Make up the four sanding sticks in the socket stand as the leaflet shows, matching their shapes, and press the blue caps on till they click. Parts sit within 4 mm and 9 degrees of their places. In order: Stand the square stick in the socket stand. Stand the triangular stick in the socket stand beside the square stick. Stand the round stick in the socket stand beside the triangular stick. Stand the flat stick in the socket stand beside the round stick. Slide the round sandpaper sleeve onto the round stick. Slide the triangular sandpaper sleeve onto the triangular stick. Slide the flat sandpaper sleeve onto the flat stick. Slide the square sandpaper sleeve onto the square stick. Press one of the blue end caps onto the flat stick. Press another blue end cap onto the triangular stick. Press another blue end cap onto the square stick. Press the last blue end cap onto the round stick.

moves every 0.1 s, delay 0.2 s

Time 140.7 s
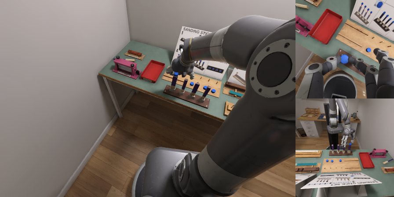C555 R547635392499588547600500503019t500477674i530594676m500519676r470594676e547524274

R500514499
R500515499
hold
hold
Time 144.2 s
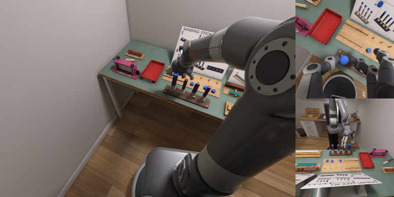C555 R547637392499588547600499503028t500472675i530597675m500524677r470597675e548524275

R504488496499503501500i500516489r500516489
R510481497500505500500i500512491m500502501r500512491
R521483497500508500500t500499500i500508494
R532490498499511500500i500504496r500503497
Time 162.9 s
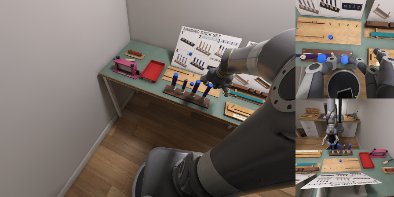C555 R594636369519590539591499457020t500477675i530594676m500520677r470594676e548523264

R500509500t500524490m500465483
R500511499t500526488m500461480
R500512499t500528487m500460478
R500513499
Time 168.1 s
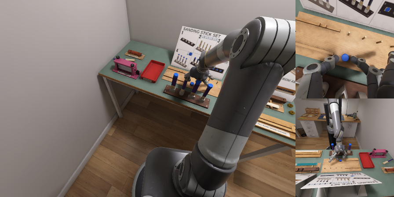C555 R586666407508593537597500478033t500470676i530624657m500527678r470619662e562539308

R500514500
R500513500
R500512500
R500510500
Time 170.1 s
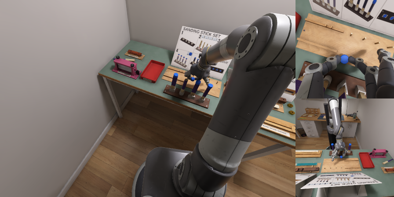C555 R582657404506593538599501483020t500477675i530601674m500520677r470601674e561536302

R475459485500491500500t500520492i500498501m500471486r500499500
R475461484499492501500t500523491m500467484r500499500
R477466485499493501500t500525489i500499500m500463481r500499500
R480474487500495500500t500528487i500499500m500459477r500497501
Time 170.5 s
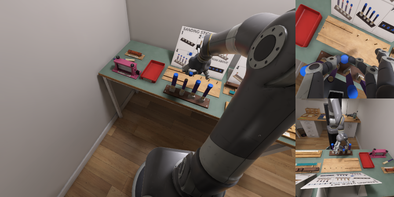C555 R572638397501592538600500496020t500477675i530597676m500520677r470599675e556528287

R484485489500497500500i500499500
R488495492499497501500t500525489i500498501m500462480r500496501
R493504497t500520492i500495502m500469486r500495502
R497509499t500514495i500494502m500477491r500493503
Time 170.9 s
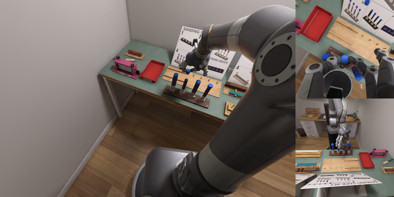C555 R563629392498593538600500504019t500478675i530595676m500520677r470595676e551524276

R499507499t500511496i500496501m500481493r500497502
Ri500501500r500500501
Ri500503499r500503499
hold
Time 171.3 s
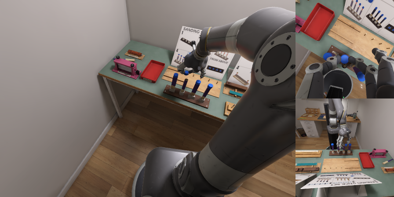C555 R562631391498593537600501504020t500477675i530590678m500521678r470591678e551525277

hold
R500501494500500499500
R501502488500500498500
R501502484500500498500i500501499r500501499
R501503484499500498500
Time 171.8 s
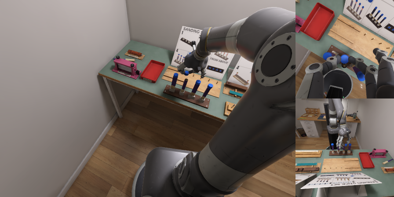C555 R562632390498593537600500504020t500477675i530593677m500521678r470593677e551525276

R501505490
R500507496
R500507499
R500506499
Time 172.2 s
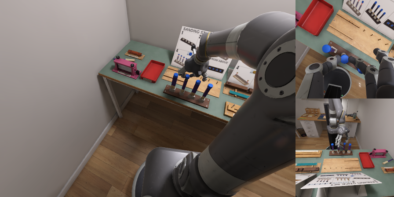C555 R563633384501593537600498504020t500477675i530594676m500521678r470594676e549524272

hold
R500501500
hold
hold
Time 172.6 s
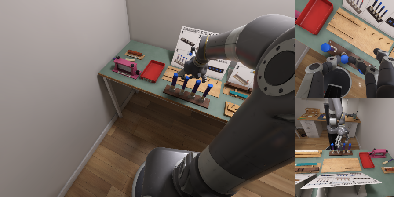C555 R563635384501593537600498504020t500477675i530594676m500521678r470594676e549524273

R500502500
R500505500
R500506500
R500507500t500515495i500501500m500476490
R500508500t500518493m500472487
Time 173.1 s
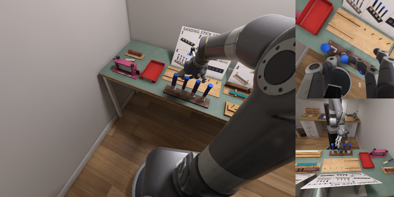C555 R563636384501593537600497504020t500477675i530594676m500521677r470594676e549524273

R500509499t500520492m500468485
R500511499t500523490m500464482
R500512500t500526488m500461479
R500514500t500527488m500459478
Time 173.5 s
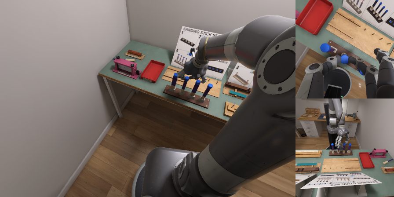C555 R563637384501593538600497504019t500477675i530595676m500520677r470594676e550524274

R501515499t500527488
R501515499
hold
hold
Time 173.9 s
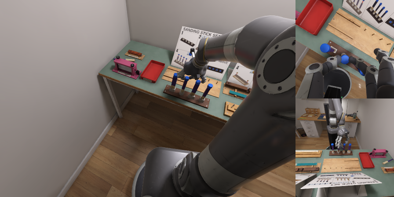C555 R563637385501592538600497504019t500478674i530595676m500521677r470594676e550524274

hold
R500501502500500500500
hold
hold
hold
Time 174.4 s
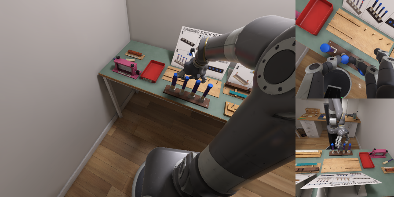C555 R563636384501592538600497504019t500478674i530595676m500521677r470594676e549524273

hold
hold
R500500500
hold
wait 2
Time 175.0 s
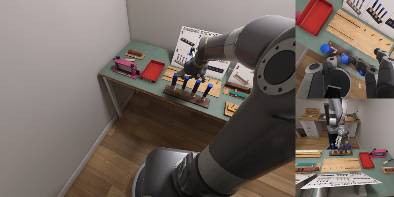C555 R563636385501592538600497504019t500478674i530595676m500521677r470594676e549524273

Rt500517494m500474489
Rt500503499m500495499
Rt500499500m500501500
Rt500498500m500502500
Rt500497500m500502500
Rt500496500m500503500
hold
Ri500507497m500502500r500507497
Rt500498500i500518490m500502500r500516491
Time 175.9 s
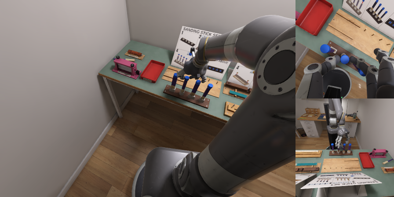C555 R563636385501592538600497504029t500473675i530595676m500525678r470594676e549524273

Rt500498500i500520489m500502500r500517491
R500501500t500492501i500517488m500507501r500516490
R500502497499500500500t500486501i500513490m500513501r500514490
R500498495498500500500i500509493m500512500r500512491
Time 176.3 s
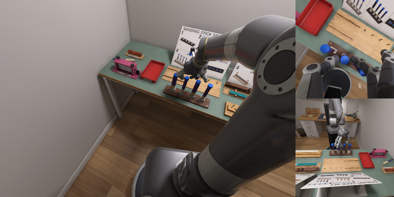C555 R563636385501592538600497504033t500471675i530613666m500527678r470610668e549524273

R501484494i500506495
R501471492r500504496
R503463487i500501499
R504463485r500501499
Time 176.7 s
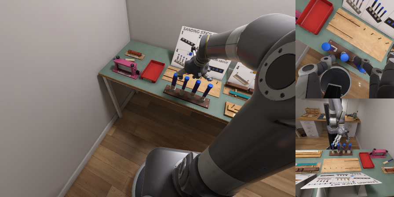C555 R563632382501593537600497504057t500459676i530623658m500540678r470624658e548523271

R504467486r500503497
R503474489r500503497
R501481493r500505496
R501489496
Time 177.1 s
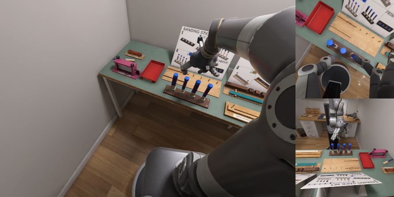C555 R564617376501593537600497504059t500458676i530624657m500540678r470621660e544522260

R501495498r500505496
Rr500504497
Rr500502498
hold
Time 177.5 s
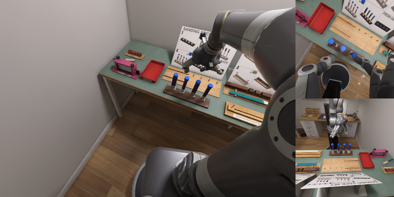C555 R565612375501593537600497504059t500458676i530624657m500540678r470624658e542522256

hold
hold
hold
hold
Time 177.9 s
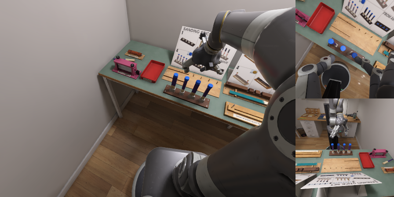C555 R565612375501593537600497504059t500458676i530624657m500540678r470623659e542522256

hold
hold
hold
hold
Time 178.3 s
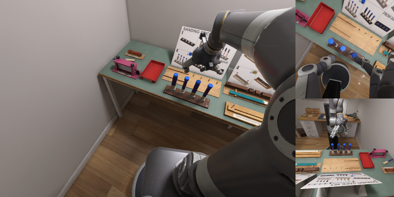C555 R565612375501593537600497504059t500458676i530624657m500540678r470623659e542522256

hold
hold
hold
hold
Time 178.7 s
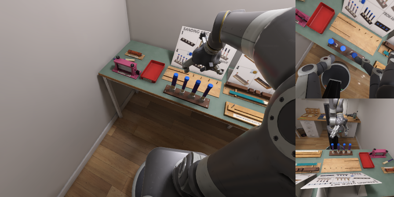C555 R565612375501593537600497504059t500458676i530624657m500540678r470623659e542522256

hold
hold
hold
hold
